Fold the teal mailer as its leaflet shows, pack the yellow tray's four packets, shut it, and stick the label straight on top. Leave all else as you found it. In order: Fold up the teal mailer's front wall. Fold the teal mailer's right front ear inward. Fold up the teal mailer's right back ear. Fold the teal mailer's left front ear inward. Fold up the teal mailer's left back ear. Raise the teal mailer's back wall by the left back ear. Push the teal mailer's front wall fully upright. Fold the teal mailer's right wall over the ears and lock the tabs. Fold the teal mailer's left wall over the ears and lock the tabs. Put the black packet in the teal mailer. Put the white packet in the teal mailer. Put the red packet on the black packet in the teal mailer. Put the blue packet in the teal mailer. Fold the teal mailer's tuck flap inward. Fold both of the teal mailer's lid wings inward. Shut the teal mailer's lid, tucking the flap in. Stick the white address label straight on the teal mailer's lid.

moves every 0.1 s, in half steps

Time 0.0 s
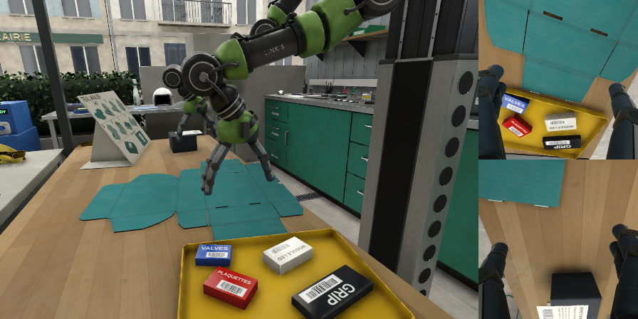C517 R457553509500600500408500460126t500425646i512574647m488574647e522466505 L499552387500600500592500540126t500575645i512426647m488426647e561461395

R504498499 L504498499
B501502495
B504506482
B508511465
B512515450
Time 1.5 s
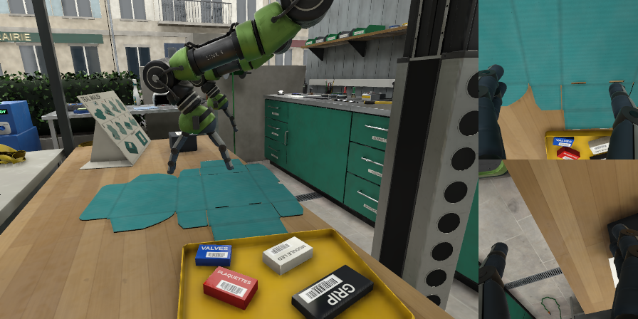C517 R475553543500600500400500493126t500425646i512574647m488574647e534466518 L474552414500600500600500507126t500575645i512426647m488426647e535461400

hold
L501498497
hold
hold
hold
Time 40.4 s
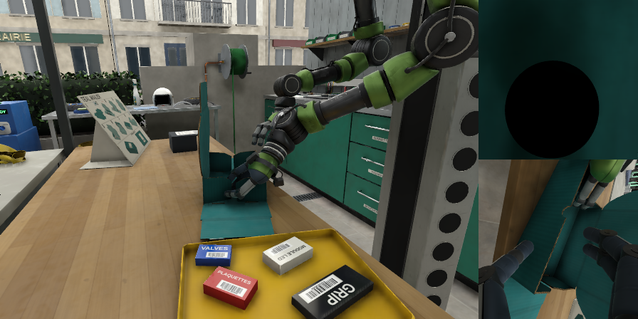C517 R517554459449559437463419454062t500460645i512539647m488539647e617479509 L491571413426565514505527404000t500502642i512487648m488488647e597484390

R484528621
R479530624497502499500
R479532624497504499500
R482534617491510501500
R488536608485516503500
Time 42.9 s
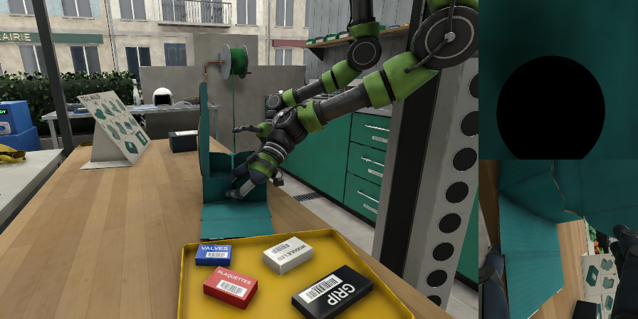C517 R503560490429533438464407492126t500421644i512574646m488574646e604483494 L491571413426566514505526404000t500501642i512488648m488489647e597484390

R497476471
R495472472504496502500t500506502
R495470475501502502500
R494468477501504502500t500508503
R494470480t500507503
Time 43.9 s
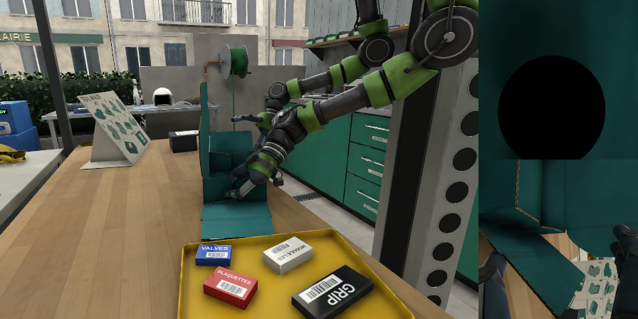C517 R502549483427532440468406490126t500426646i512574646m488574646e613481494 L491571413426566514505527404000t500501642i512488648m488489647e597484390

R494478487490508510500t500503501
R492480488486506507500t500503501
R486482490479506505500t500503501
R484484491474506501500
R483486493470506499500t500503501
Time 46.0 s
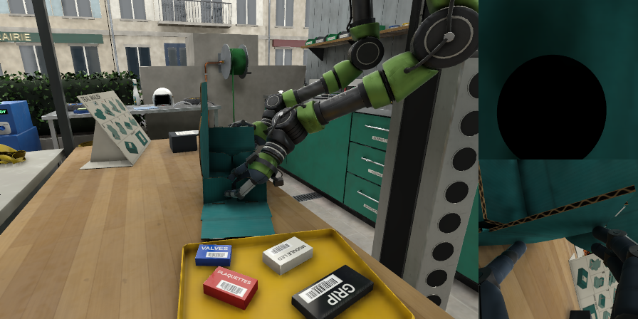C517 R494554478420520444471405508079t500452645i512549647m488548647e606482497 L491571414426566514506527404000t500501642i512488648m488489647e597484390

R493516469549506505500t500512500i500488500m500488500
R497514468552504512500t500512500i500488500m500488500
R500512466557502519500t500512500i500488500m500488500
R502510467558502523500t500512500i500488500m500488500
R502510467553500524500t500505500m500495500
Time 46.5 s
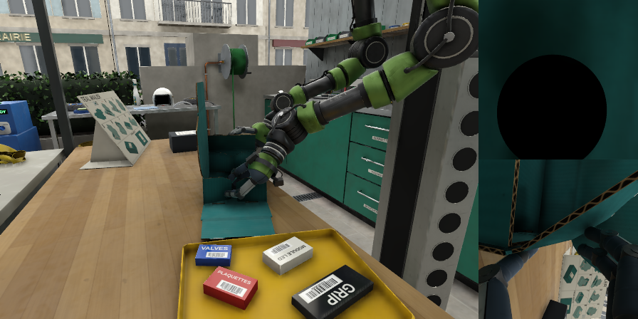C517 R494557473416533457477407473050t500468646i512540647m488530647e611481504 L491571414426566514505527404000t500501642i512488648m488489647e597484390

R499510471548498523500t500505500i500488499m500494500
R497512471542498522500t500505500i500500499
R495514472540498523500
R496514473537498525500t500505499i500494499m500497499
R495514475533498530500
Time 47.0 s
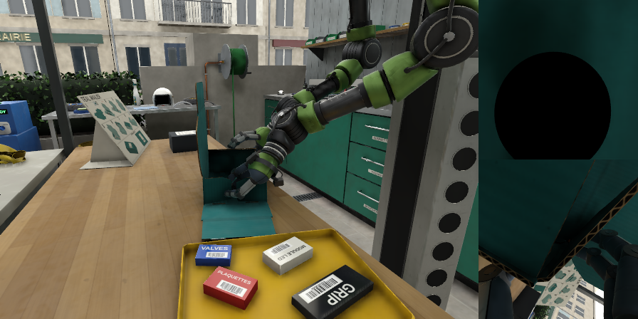C517 R494559471411532468490417445042t500473645i512539647m488524647e608482510 L491571414426565514505527404000t500502642i512488648m488490647e597484390

R495516475532498532500t500503499i500491499m500497499
R495514475529496531500t500503499i500492499
R493514476528494522500t500504500i500492499m500497499
R491514477526492513500
R491514480527492503500t500506500i500492499m500497499
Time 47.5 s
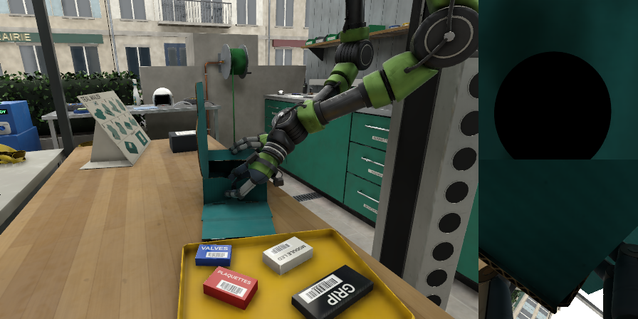C517 R494561469406523474504432427037t500474644i512534646m488521645e601483510 L491571413425565514506527404000t500502642i512488648m488490647e597484390

R490516482526492499500
R490516482525492495500t500507499i500492499m500496499
R491518484524490493500
R493518486525488490500t500508498i500493499m500495499
R495520486525488487500t500508498m500495499
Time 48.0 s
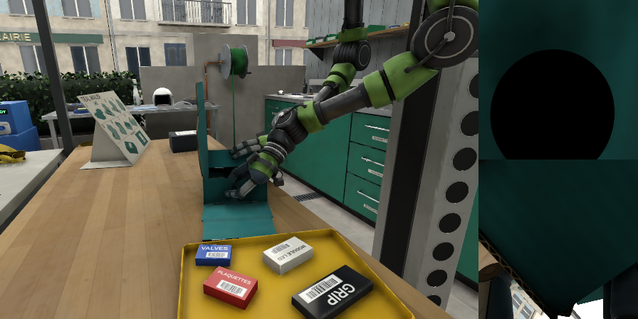C517 R494563469408530475505445416032t500476643i512529646m488521645e599483509 L491571413425565513506526404000t500502642i512488648m488490647e597484390

R496522488529488482500t500509498i500494499m500494499
R498522490534486479500t500509498
R499522491536486475500t500510498i500495499m500494499
R497522492538486474500m500494498
R492522491540488470500t500509498i500498499m500495498
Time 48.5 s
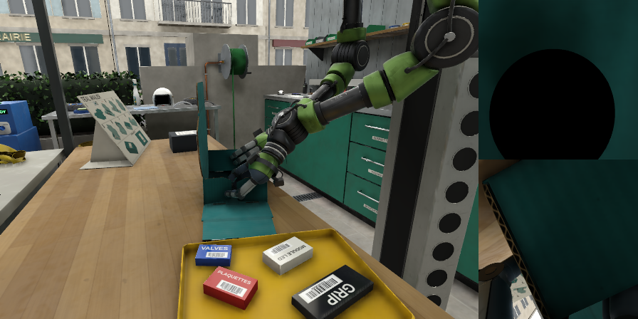C517 R494566469415548477506466406028t500477643i512525645m488519645e597483508 L491571413425565513506526404000t500502642i512488648m488490647e597484390

R484524491542490469500t500507499i500500499m500497499
R477524492544492465500t500505499i500502500m500499500
R473522492543494468500t500504500
R475514493532496476500t500503500i500502501m500499500
R484508494t500507499i500497500m500495500
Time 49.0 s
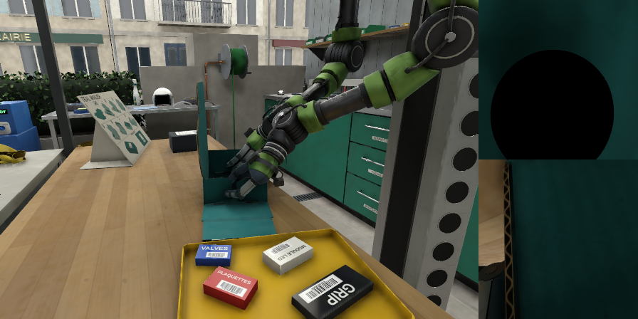C517 R491570468430571490507493400030t500476644i512526645m488519645e588484501 L491571413425565513506527404000t500501642i512488648m488489647e597484390

hold
Rt500508499
Rt500506499i500499500m500497500
R493502497500498500500t500504500i500501501m500499500
Rt500502500i500503501m500500501
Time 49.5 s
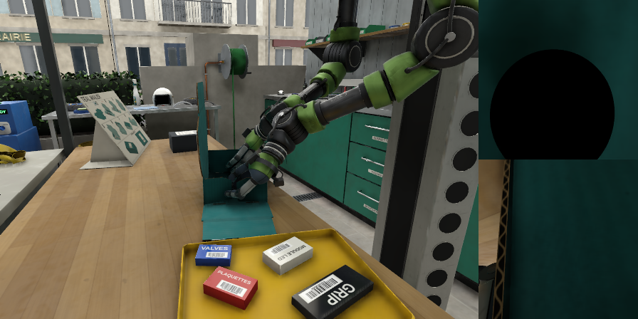C517 R491570468431572492507495400026t500477644i512524645m488518645e588484501 L491571413425565513506527404000t500501642i512488648m488490647e597484390

Rt500501501i500504501m500501501
Rt500501500m500502500
Rt500501500i500503500m500501500
Rt500501500m500501500
Rt500501500i500502500
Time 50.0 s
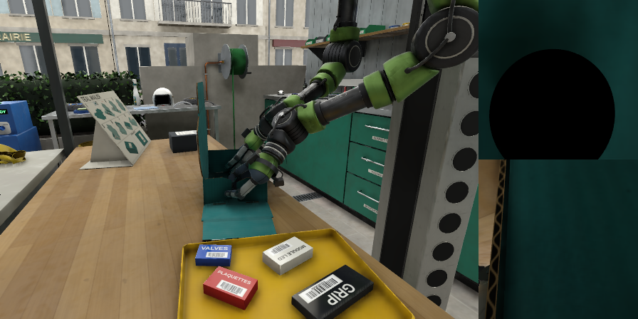C517 R490570468431572491507495400032t500476645i512529646m488521646e588484501 L491571413425565513506527404000t500501642i512488648m488490647e597484390

Rm500499500
R497502499t500503499i500499500m500498500
Rm500497500
Rt500505499i500497500m500496499
R496502501t500512496i500492498m500491497 L504518499500500510500
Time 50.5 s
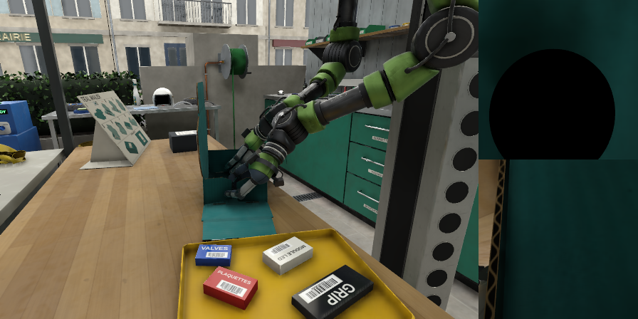C517 R490570468431572491507495400031t500476645i512528646m488520646e588484500 L491571413425565513506527404000t500501642i512488648m488490647e597484390

R496502501500498500500t500520493i500486497m500485495 L503512501499500513500
R494502502497498499500t500521491i500486496m500484494 L501508502
R497500502493498500500t500522491i500488497m500485495 L501506502497500514500
R498498504484498499500t500521492i500492498m500489497
R497496507478498500500t500521492i500496499 L501506502
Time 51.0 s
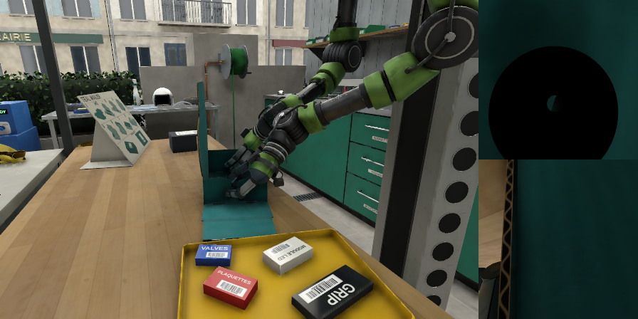C517 R490570469432573490507493401012t500482643i512513643m488511644e588484501 L491571413424564513505526404000t500502642i512488648m488490647e597484389

R497498507476498500500 L500506500501500512500
R497498507474498501500t500518492m500489496 L500508500
R499496506476498500500t500518492i500494498m500485494
R498496504478500500500t500517493
R497498502501500502500m500483493
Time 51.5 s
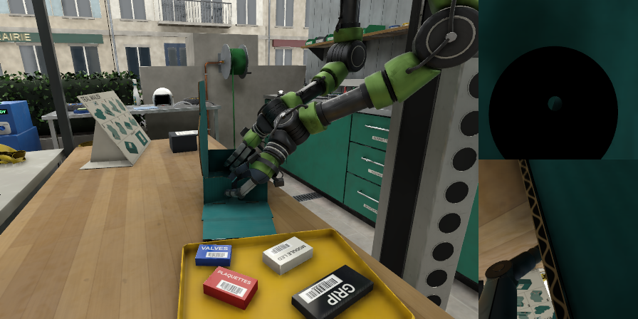C517 R490570471433571477508477403008t500487642i512512643m488513645e593484504 L491570413424563513505526404000t500502642i512488648m488490647e598484389

R494500499528502505500
R491500497542504508500m500482492
R491500497541504510500t500516493i500493498m500481492
R493500497527504515500
R496500498514502517500
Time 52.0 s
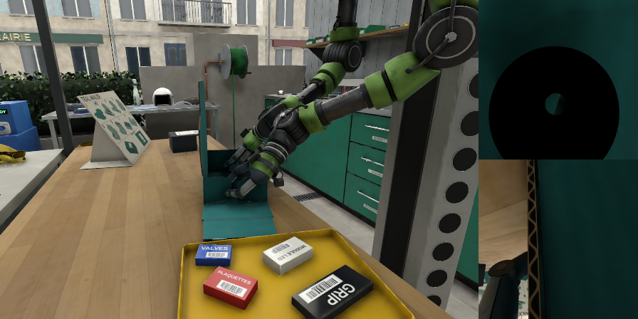C517 R489570471430571492509498400004t500490642i512511643m488511645e588484501 L491570413424563513505526404000t500502642i512488648m488490647e597484389

R498500497506502515500i500492498m500482493
hold
hold
R496504498502506510500
hold
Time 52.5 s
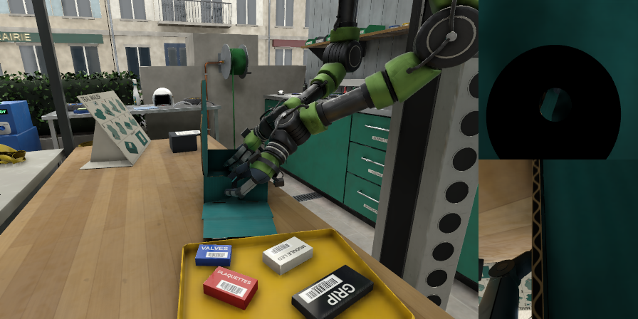C517 R489570471428569492511499401004t500490642i512511643m488510645e588484501 L491570413423562513505526404000t500502642i512488648m488490647e598484389

hold
hold
R492504496503506515500t500513494i500494497m500486493 Lt500485492i500522490m500517492
R490506492501504519500t500510496i500496499m500488495 Lt500488494i500519491m500514493
R490508492502504523500t500508497i500498499m500489495 Lt500490495i500518492m500512494
R491510494498504526500t500508497i500500501m500492497 Lt500492497i500516493m500511495
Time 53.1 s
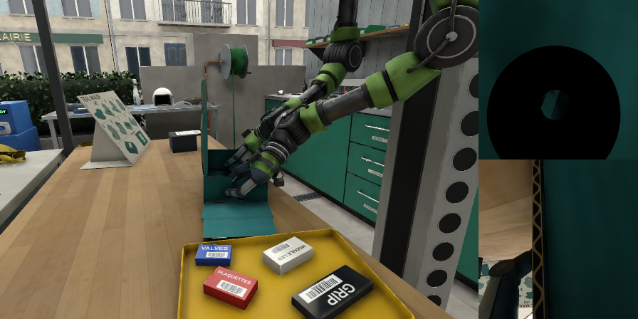C517 R489570471426567491511499401005t500489643i512511643m488510645e588484501 L491570414423562513505526404000t500502642i512488648m488490647e597484389

R491514497498504528500t500507498i500501501m500493498 Lt500493497m500510495
R494518499498504528500t500507498i500501501m500494498 Li500515494m500509496
R496520501499504527500t500506497i500501500 Lt500493497i500514494
R498524501504502519500t500507497i500501500
R500526500508502509500t500506497i500502500m500495498 Lt500494498i500513494m500508496
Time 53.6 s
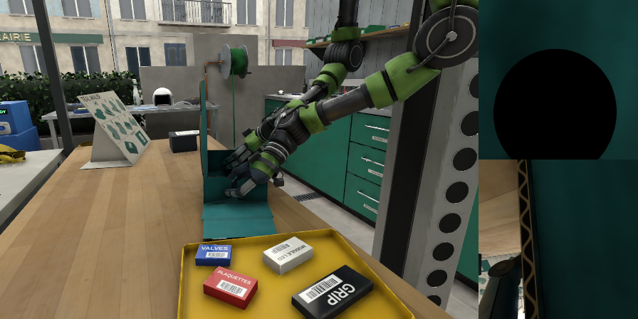C517 R487568470422561488511495401007t500487644i512513644m488510645e589484501 L491570414423562513505526404000t500503643i512488648m488490647e597484390

R499526498513502501500
R499524498515502494500t500506498 Li500513495
R501518497514502493500t500507498i500499500m500494498 L502510499
Ri500499500 Lt500494498
R497512495505506504500
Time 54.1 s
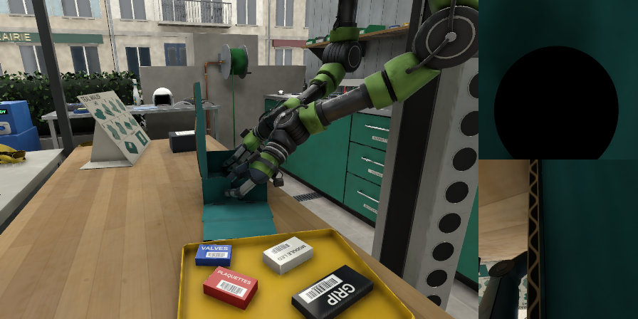C517 R488570470428569491512500401006t500488644i512513644m488510645e588484500 L491570414423563514504526404000t500504643i512488649m488490647e597484389

hold
hold
hold
R497508495503506501500
R497506495502506496500
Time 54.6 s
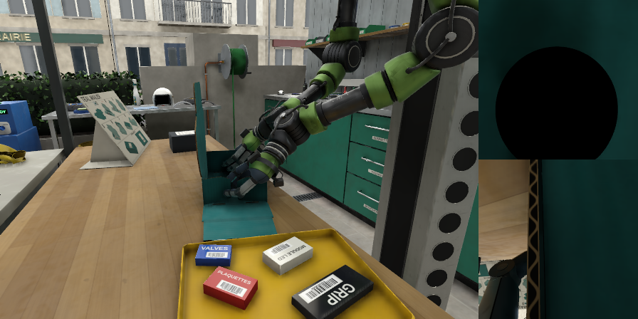C517 R488570470428569492512500401006t500488644i512513644m488510645e587484500 L491570414423562514504526404000t500504643i512488649m488490647e597484389

R497502495503508493500
Rt500507497
R498504497500506507500
R499506498498502521500
R500510500495500528500
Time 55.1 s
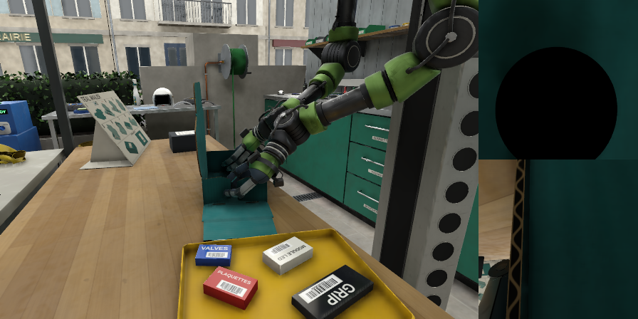C517 R487570470426567494509501400007t500487644i512513644m488509645e587484500 L491570414423562514504526404000t500503643i512488649m488490647e597484389

R499516503495498528500
R501524504494498531500
R502530506496498532500
R503532508496498529500
hold
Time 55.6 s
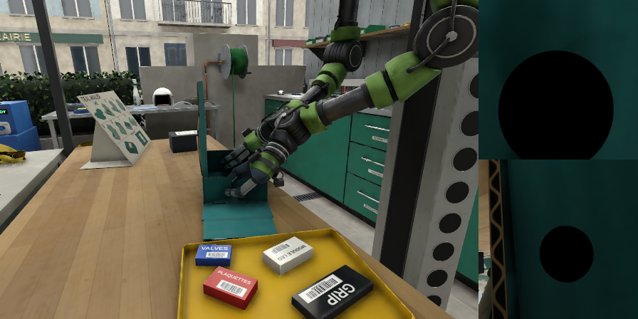C517 R486567470419558489508492401008t500486644i512513644m488509645e588484501 L491570414423562513504526404000t500503643i512488649m488490647e597484390

Rt500509497
R494502499502498503500 L496502501500500500500
L497502499500500500500
hold
hold
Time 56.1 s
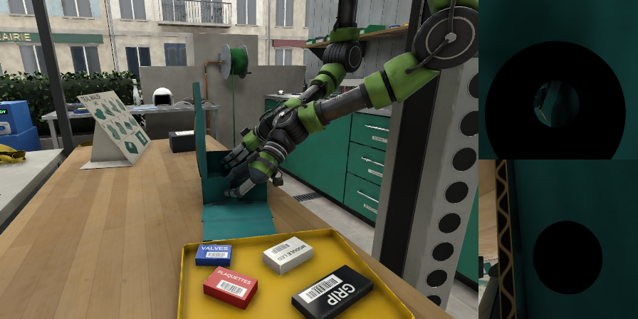C517 R486568470422561489508492401007t500487644i512513644m488510646e589484501 L491570414424563514505526404000t500503643i512488649m488490647e598484389

Rm500494498
hold
R499500498499502506500t500505498m500495498
Rt500501499m500498499 L500502500501500497500
R501500497t500499500i500501500m500501500 L500502500500500493500
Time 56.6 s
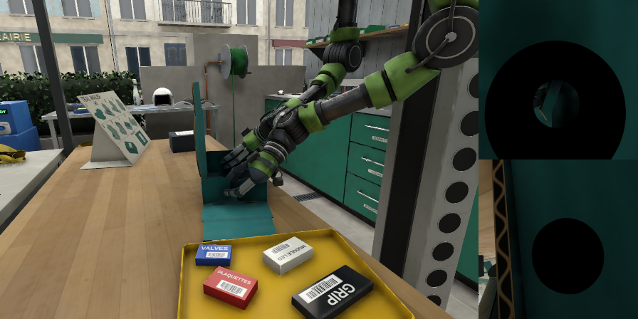C517 R486568470421560489508491401009t500486644i512513644m488510646e589484501 L491570414424563514505527404000t500503643i512488649m488490647e597484389

R502504496502500499500t500498500i500503500m500502500 L500502500500500493500
R507508495503498493500t500497500i500504500m500503500
R510510493505498489500t500496500i500505501m500504500
R512512492505498487500t500494500i500505501m500509499
R512512492506500484500t500494501i500505502m500509500
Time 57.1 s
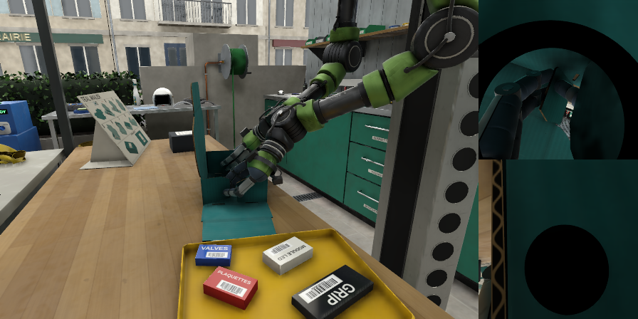C517 R487569469426566488509492401023t500479645i512519645m488518646e589484501 L491570414425565513506526404000t500503643i512488649m488490647e597484390

R510512493507500485500t500495501i500504502m500506501
R508510494505500489500t500499501i500504502m500502501 Li500513494m500507497
hold
Rm500499500
hold
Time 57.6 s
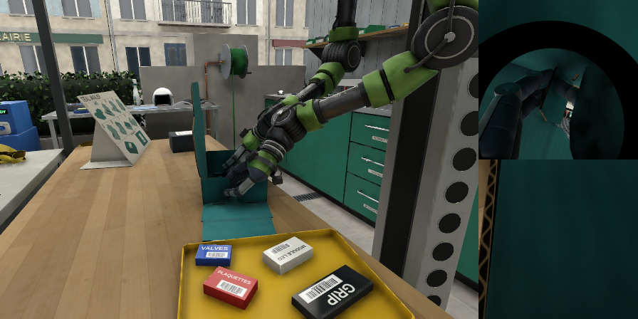C517 R488570468430571489509494401031t500476646i512525647m488522647e587484500 L491570414425565513506527404000t500503643i512488649m488489647e597484390

Rt500503499i500500499
Ri500499499m500499500
R503502505497500499500t500502499i500498499m500494500
R504502509492502498500i500499500
R504502512486502497500t500501500m500494500
R505500514483502497500t500505499i500496499m500496499
R505500514481500496500t500514495i500489497m500490496
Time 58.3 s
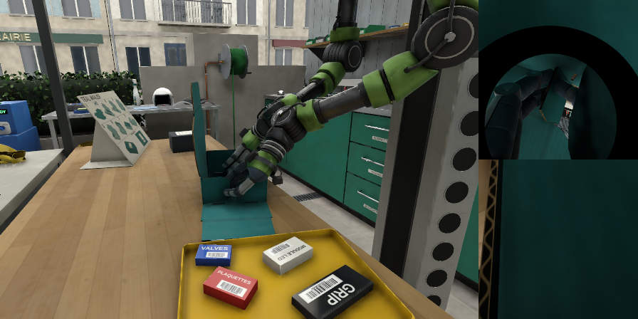C517 R488570469431571486508488401027t500476646i512524647m488518647e589484501 L491570414425565513506527404000t500503643i512488648m488489647e597484390

R504500512479500498500t500523491i500483495m500484493
R504500512480498499500t500522490i500485494m500483492
R500496507480498499500t500518492i500488496m500485494
R499496503498500501500t500514495m500486495
R497500499524502503500
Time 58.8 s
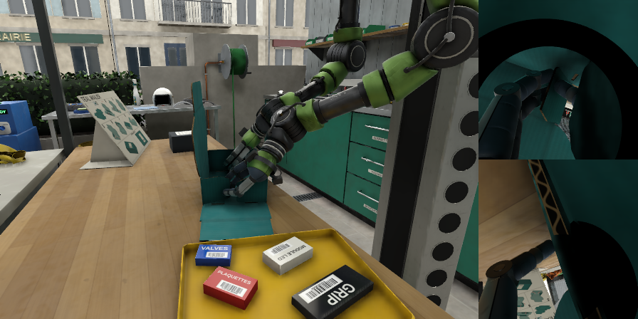C517 R489570471432570477509476403004t500489642i512509643m488511645e593484503 L491570414426565513506527404000t500503643i512488648m488489647e597484390

R495500496541504506500i500493498m500484494
R495502496543504509500t500514494i500492497m500483493
R495500496532502514500t500515493i500491496
R497500499517502517500
R499498498507502517500i500488495
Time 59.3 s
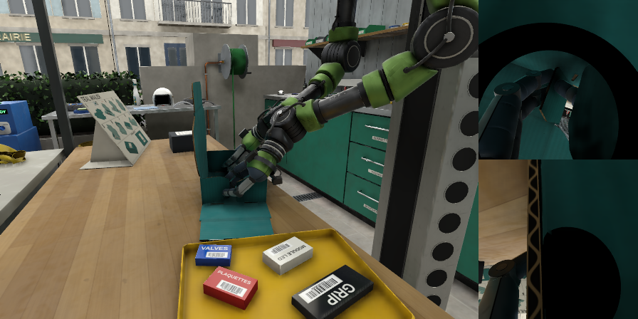C517 R488571471429570493509499400004t500489642i512511643m488510645e587484500 L490570414425565513506527404000t500503643i512488648m488489647e597484390

R499500498503504515500
hold
hold
hold
Rt500513494i500487494
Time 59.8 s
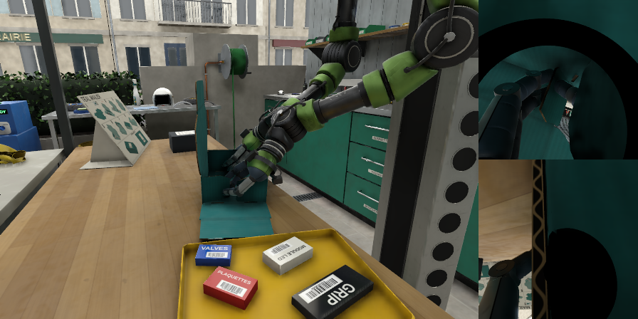C517 R488570471428569492510500401004t500489643i512510643m488510645e588484500 L490569414425565513506527404000t500503643i512488649m488489647e597484390

R500504500503508515500t500510497i500489496m500488496
R503504501503510518500t500507498i500491497m500491497
R504508502502510523500t500506498i500492497
R504512502500508524500t500504499i500493497m500491497
R503516505499506527500t500506497i500498500m500492497
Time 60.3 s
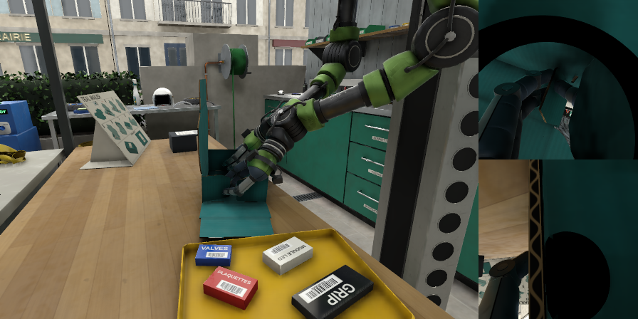C517 R488569471425565492510499400005t500488644i512511644m488510646e588484501 L491569414425565513506527404000t500503643i512488649m488489647e597484390

R503520505501506529500m500493497 L502506499
R505522507501506526500t500506497i500499500
Ri500497500
R509528506510502508500t500506498m500492497
R508528504514502500500
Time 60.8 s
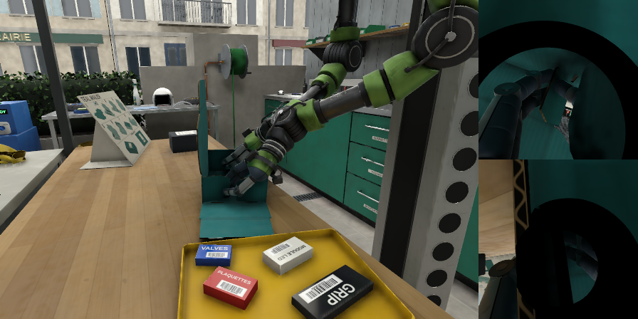C517 R487569471422562491508495400005t500488643i512511645m488511646e588484501 L491569414425565513506527404000t500503643i512488649m488489647e597484390

R508526504517502493500i500498499
R508520502514504493500
R509516503510506498500
hold
hold
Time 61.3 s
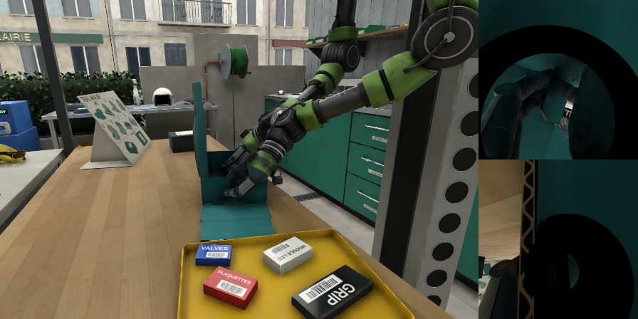C517 R487570471427568494509501400005t500489643i512512645m488511646e586484500 L491570413426565513506526404000t500504643i512488649m488489647e597484390

hold
hold
R506512501505504507500
R506514501507504510500
R506516501508504512500
R504518502509504513500
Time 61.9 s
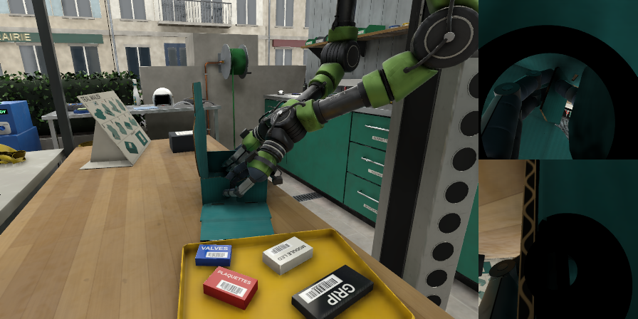C517 R487570471426568495509503400005t500489643i512512645m488511646e586484499 L491570414425565513506526404000t500504643i512488649m488489647e597484390

R504520502509506513500
R504522502510506515500
hold
hold
hold
hold
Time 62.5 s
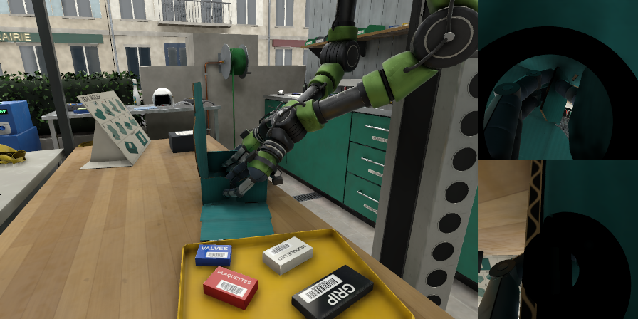C517 R487570471426567496511506401005t500489643i512512645m488511646e585484499 L491570414425565513506526404000t500504644i512488649m488489647e597484390

R505520504502508510500t500508497i500494498m500491497 L501490502t500495498i500510496m500505498
R507516503498508508500t500514493i500489495m500485494 L503478501t500498499i500503498m500502499
R507512503496508505500t500517491i500486494m500482492 L502458499t500501500i500499500m500499500
R507510503493510505500t500518491 L504436495t500502500i500498500m500498500
R507508503 L508412490504500499500t500503500i500497500m500497500
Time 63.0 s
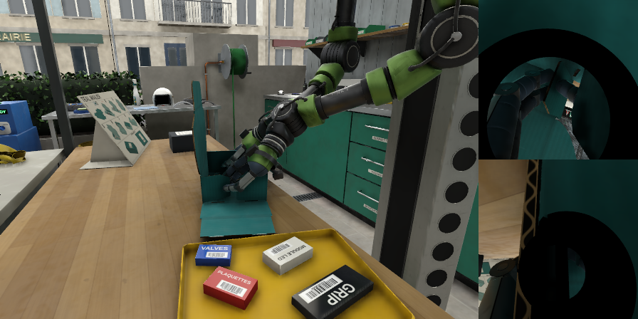C517 R487570471427569495509503400004t500490643i512511645m488510646e586484499 L491565413426565513506526404002t500506644i512486649m488488647e600484388

R507508503 L517402483509498499500t500503500i500496500m500496500
R507508503499504506500 L529424472527494493500t500514501i500491499m500489500
L544462462547490487500t500522501i500484498m500482499
L556498454566486483500t500525501i500480498m500478499
L562518449577484481500t500528501i500476499m500474500
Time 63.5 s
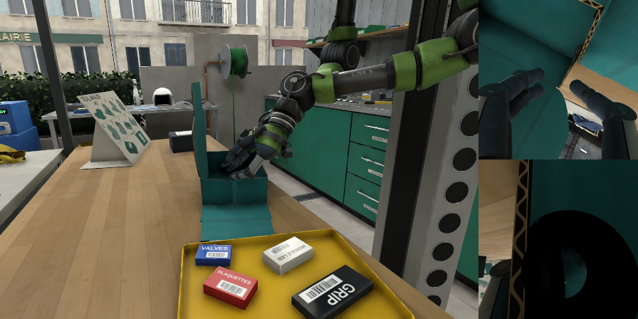C517 R487570470427568496507502400004t500490643i512511645m488510646e586484499 L497553408429566525513546412039t500527645i512471647m488470647e613482385

L564526448581480480500t500521500i500481499m500482500
L564530448584480481500
L565532450586480480500i500495500
L564532448586480480500t500502500
L562532449586480480500
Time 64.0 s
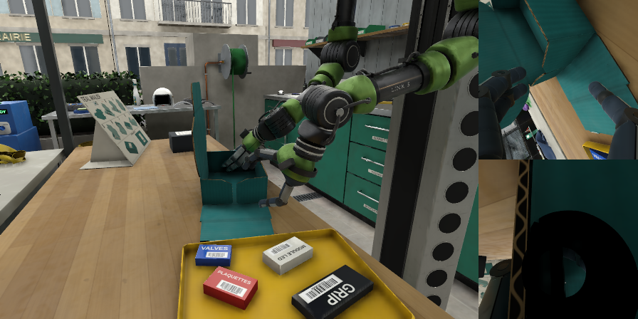C517 R487570470427568496507502400004t500490643i512511645m488510646e586484499 L511559397434555551533583455078t500548645i512452647m488453647e619481397

L559528452581482483500
R506508505491502504500 L542518466558488489500
R506508508482502503500 L524506481533494494500
R505508511475502503500
R506506513473502504500 L503500501
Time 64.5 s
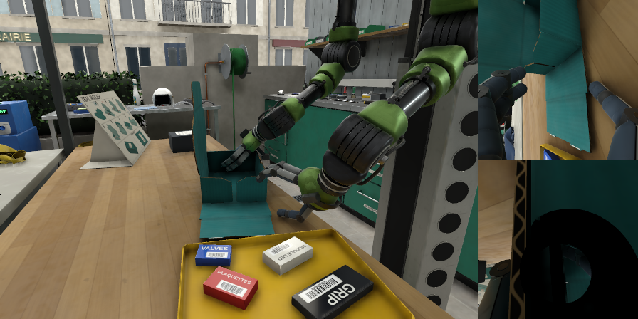C517 R487570471427568492507495400004t500490643i512510645m488510646e588484500 L518563391433538563543590491079t500548646i512452647m488453647e610483401

R505506511479500505500
L501500502
hold
hold
hold
hold
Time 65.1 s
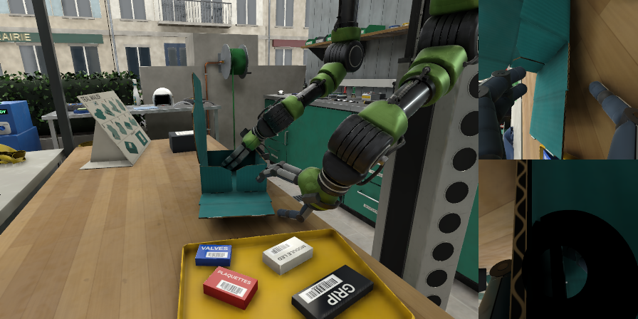C517 R487570471428567486507486401004t500490643i512510645m488510646e590484502 L519563391433538564543590491079t500548646i512452647m488453647e609483400

hold
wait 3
L483498504
L466498507500498500500
L451498510
L446500510
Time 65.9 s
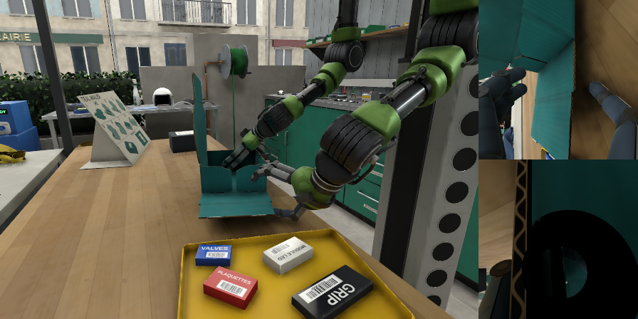C517 R487570471428567486507486401004t500490643i512510645m488510646e590484502 L513563392432538563543590491079t500548646i512452647m488453647e607483397

R505508504503502505500 L452498509
R507508503506500505500 L462498509
R506508501512500506500 L477498506
R506508501516500506500
R506508501
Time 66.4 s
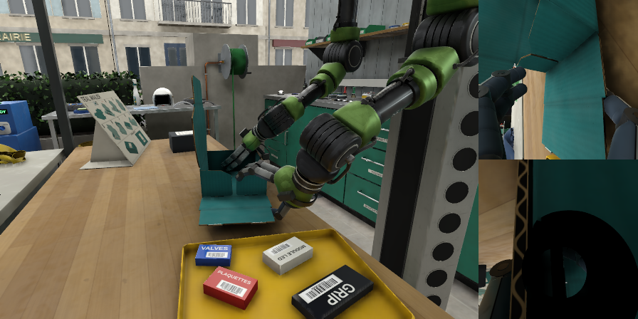C517 R487570471427568489507492401004t500490643i512511645m488510646e589484501 L507562393432538563543590491079t500548646i512452647m488453647e604484395

hold
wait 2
R505506504t500513494i500491496m500486494
R505502504t500505498i500497499m500495498
R505500504t500499500i500501500m500501500
R507498503t500498500i500502500m500502500
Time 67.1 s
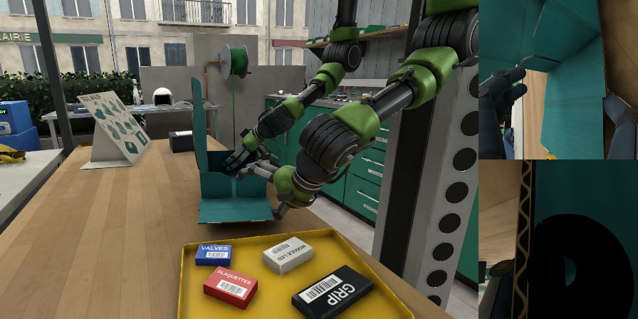C517 R488570471427568491507495400008t500487644i512513645m488512647e588484501 L507562393432538563543590491079t500549646i512452647m488453647e604484395

R510498500498500497500t500497500i500503500m500503500
R513500498494500487500t500496500i500504500m500504500
R515500497492498479500t500486501i500512501m500514500 L503500501
R514500495492498474500t500478502i500521501m500521500
R510498493497498471500t500480501i500520501m500521500
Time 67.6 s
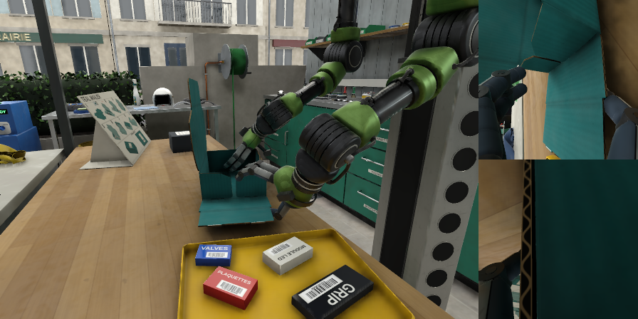C517 R490570470437577488507490401047t500467645i512531647m488532647e589484502 L507563393432538563543590491079t500549646i512452647m488453647e604484395

R507498493504498468500
R503496491510498469500t500494500
R503496491513498466500
R500496490514498468500m500501500
R500496490514498468500i500501500
